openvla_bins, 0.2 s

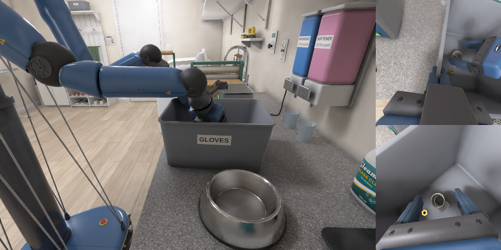R 92 16 632, 36 55 75, 80 24 -56, 79. L 9 -73 688, 62 75 21, -13 37 -92, 8. Camera 352, -2 -91 -42

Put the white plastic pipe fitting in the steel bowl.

129 145 135 128 129 129 106 128 128 128 128 128 128 0
